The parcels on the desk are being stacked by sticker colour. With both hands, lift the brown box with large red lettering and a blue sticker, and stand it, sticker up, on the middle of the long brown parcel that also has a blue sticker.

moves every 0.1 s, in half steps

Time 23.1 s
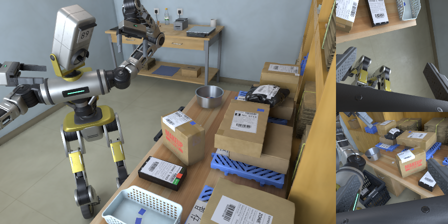C532 R386576449591525532533501406110e304626423 L460578495497582443423462449110e481584575

R500500500500500500460
R508512503500500500460 L507506497499500498500
R522532505499502503460 L517518490500500496500
R540556510498504505460 L530530483500500491500
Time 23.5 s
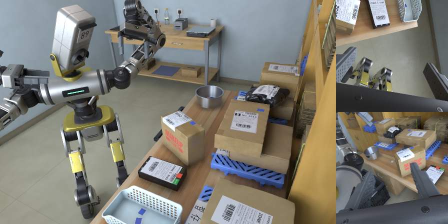C532 R389580450591526531532501405044e304628423 L463581494499582443422464449110e482585574

R553574514498506505460 L541540478498498487500
R560582518499506507470 L544546476498498487500
R562584519499506507500 L543548475498498487500
R565582520499506507500 L543550475498498487500
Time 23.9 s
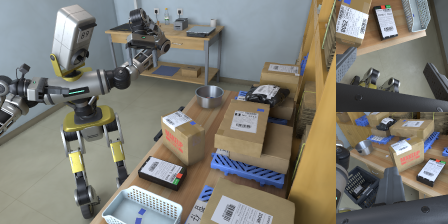C532 R402598454591531527528501404000e306634423 L472591489507581442419471448110e488591572

R567580519498504505500 L541550476498498487500
R569580518498504505500 L541550478498498487500
R570578517499506507500 L541550478500498487500
R571576519499506507500 L541552478500498487500
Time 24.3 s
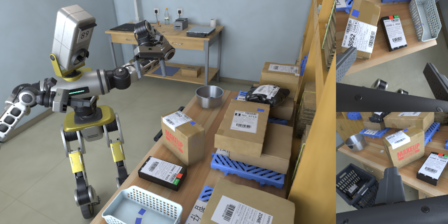C532 R418616458590536524525501403000e315640423 L481602483516580442418478448110e494600569

R571576519497506508500 L541552478499500489500
R571574519498506505500 L539552479499500489500
R573574518498506505500 L541550478498498487500
R574574520499506507500 L542548477498498487500
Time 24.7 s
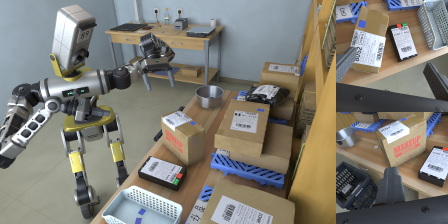C532 R433632463590540520521501402000e328647424 L490614478523578442416485447110e493605572

R576572519499506507500 L545546478499498489500
R578572518498506505500 L545544478497498490500
R578570518498506505500 L542546477499498489500
R578570520499506507500 L539550479499498489500
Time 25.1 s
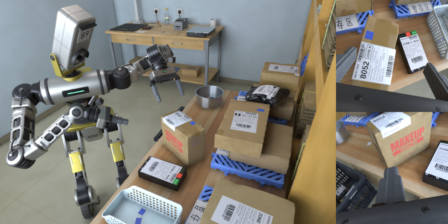C532 R450647467588544516517501402000e342655429 L499624473529575441416491447110e492605574

R580568519499506507500 L537554480497498490500
R581568521498504505500 L532558483497498490500
R580568519498504505500 L528560484500500491500
R572560516498506505500 L523554487500500491500
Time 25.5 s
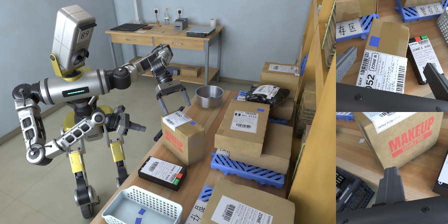C532 R468662472587548513515501401000e356660437 L506637469535573441416497446110e491604574

R562550514 L517546490498498492500
R547538511499504503500 L510536493499498494500
R534528506 L505526496
R521516501499502503500 L502516499499500498500
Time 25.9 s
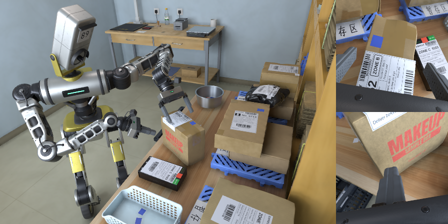C532 R477669474586549511512500401000e364662443 L508644468538571441416500446110e492604572

R507508501
hold
R500500500
hold
R504500503 L503510496
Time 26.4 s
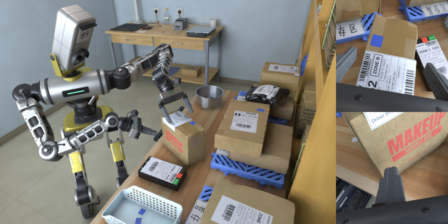C532 R477670474586550511512500401000e365662444 L508645468538571441416500446110e492603573

R507500505 L504528494
R511500510 L506542488
R517500512 L507548488
R519502513 L507542488
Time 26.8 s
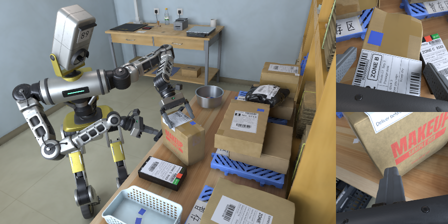C532 R480670476586550511512500401000e368662445 L509653466538571441416500446110e494604570

R517500512 L506530490
R513500509 L504516494
R512500507 L502506499500500500460
R513500509 L500500500500500500460
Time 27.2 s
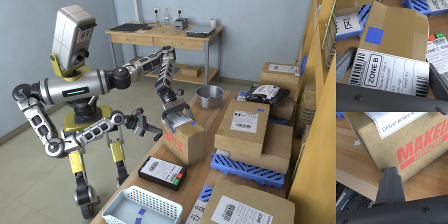C532 R483670478586550510512500401000e371661447 L510657464538571441416500446100e496605568

R518498514 L498500501500500500460
R516500510 L498500501500500500490
L496500500500500500490
L495500498500498500490
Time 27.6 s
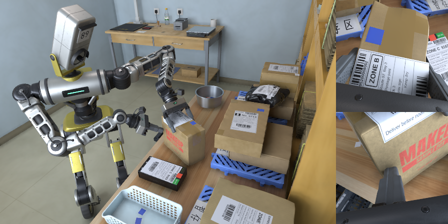C532 R485670480586550510512500401000e373661449 L511657465538571440415500447098e496605568

hold
hold
hold
R504484505 L496486500
R504466505 L496468500
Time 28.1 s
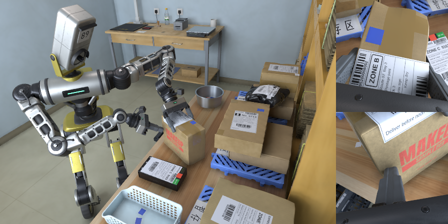C532 R485668480586551510512500401000e373660449 L511655465538571441415502447098e496605568

R504440500500498496500 L495442498498494501500
R503422496501498493500e514454473 L495422498496490502500
R505408491502500490500e513436463 L498406496496486502500
R505398487501502488500e510428462 L502396495495484503500e520520477
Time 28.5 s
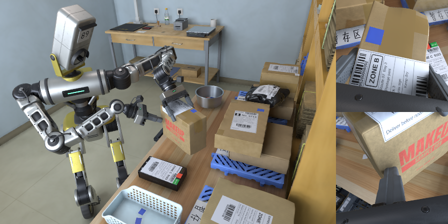C532 R485651479588547511512500401000e376651444 L512638465542572444419502442098e496605567

R507394483501504484500e510436471 L506394495495480503500
R512394479503504479500e504438471 L513394494495476503500
R521398470504504476500e504448480 L522398490496470500500
R532404460503502474500e504450485 L531402487494466501500
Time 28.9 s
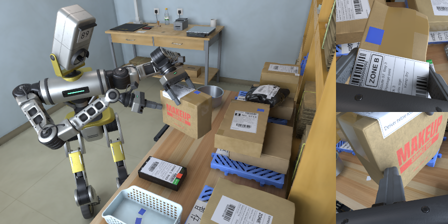C532 R488630473593535508509500400000e377638437 L517617463552571452430503429098e505611554

R545422456502496477500e506448488 L543424484494464501500
R553444452501492479500e509458496 L550448480495462503500
R556468455501486484500e512464503 L550472480497466504500
R553486463502484490500e518464509 L546488480496472502500
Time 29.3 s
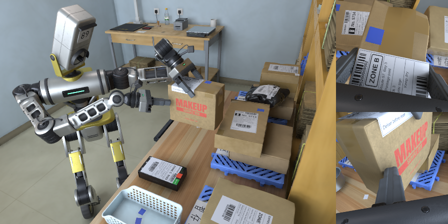C532 R499621462596523516516500401000e378628436 L529608460562571466449502414098e510617531

R543494475501488493500e519470513 L535496485495478503500
R531496485501490493500 L522500490496486502500
R516496497 L508498494496492500500
R508494503 L500496496
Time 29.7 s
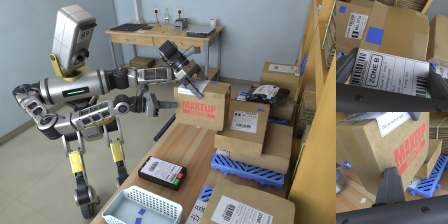C532 R503621458596521521521500402000e381625438 L534608458564571470456501410098e511618527

hold
hold
R503506507 L494508496
R502516508500498500500 L494518496
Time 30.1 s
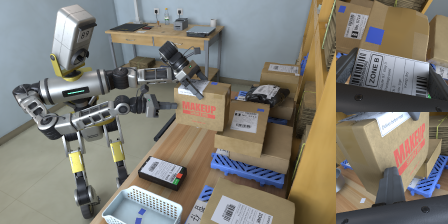C532 R504623457596521521521500402000e381626438 L534610458564571470456501410098e511618528

R502516508 L495518498
R502508508 L495510498
R496502497 L497504499
R491498486499500498540 L504502498
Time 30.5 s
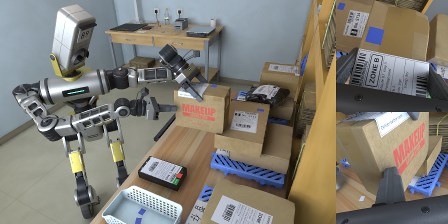C532 R503625457595521521522500402000e380627438 L533612458564570470457500410098e510618530

R480496476500500500540 L520500499
R463494469500500500540 L537500502
R442490459500500500540 L554500507
R426488449500500500540 L567500510
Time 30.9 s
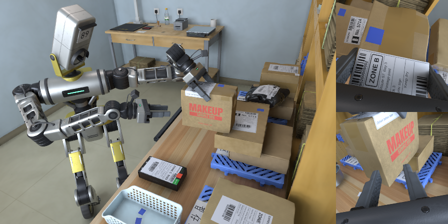C532 R493623449596521521521500402046e373628432 L542612459564570469457500410098e510618532

R423488455500498500540 L579500511
R429488468500498500540 L585500510
R448490480500500500534 L589500510
R466494490 L589500510
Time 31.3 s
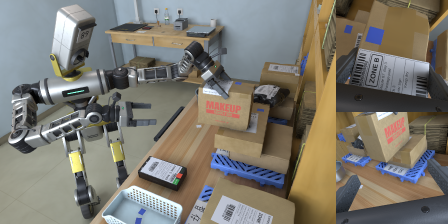C532 R479621443596520521522500402110e359629424 L561612461563571469457500410098e510618533

R485498496 L586502512
R495500498 L581502512
L570502506
L556502506
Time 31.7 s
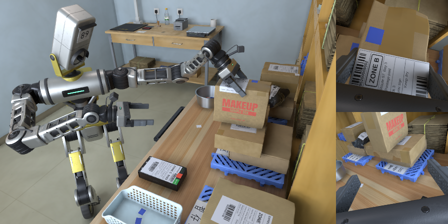C532 R478621442596521521522500402110e357629423 L577612463563571470457500410098e511618527

L539502503
L526502503
L513502500
hold
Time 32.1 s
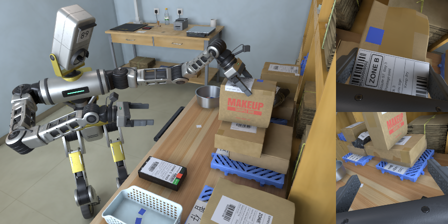C532 R478621443596521521522500402110e357629423 L581612464564571470457500410098e511617525

hold
L502500499500500500512
L500498500
L496496500
R500498500 L490490503
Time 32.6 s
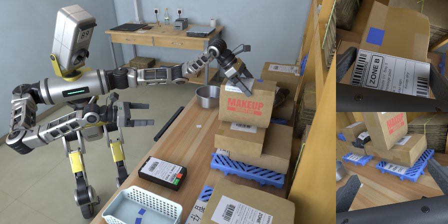C532 R478621443596521521522500402110e357629423 L581611464563571470457500410110e511617524

L478476509
L464460517
L448442525
L438432528
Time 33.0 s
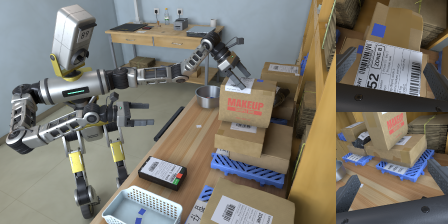C532 R478620443596521521522500402110e357629423 L574603467564571470457500410110e511616526

L436430529
L441436526
L455450522
L469466513
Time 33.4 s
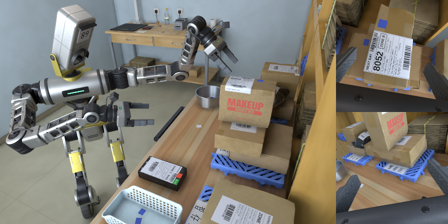C532 R478620443596521521522500402110e357629423 L562590473564571470457500410110e510612525

L485484505
hold
L500500500
L500500500
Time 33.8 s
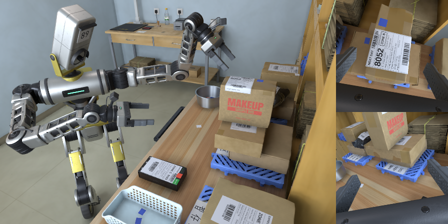C532 R478620443596521521522500402110e357629423 L560588474564571470457500410110e510611524

hold
hold
hold
hold
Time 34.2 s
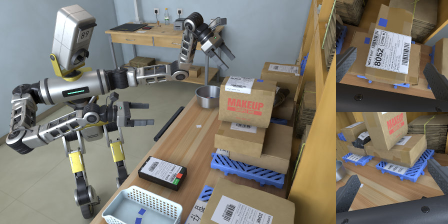C532 R478620443596521521522500402110e357629423 L560588474564571470457500410110e510611524

hold
hold
hold
hold
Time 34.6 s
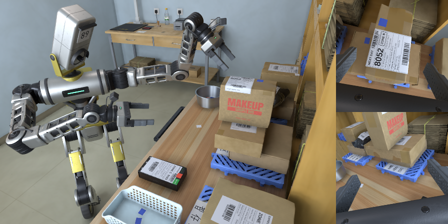C532 R478620443596521521522500402110e357629423 L560588474564571470457500410110e510611524

done
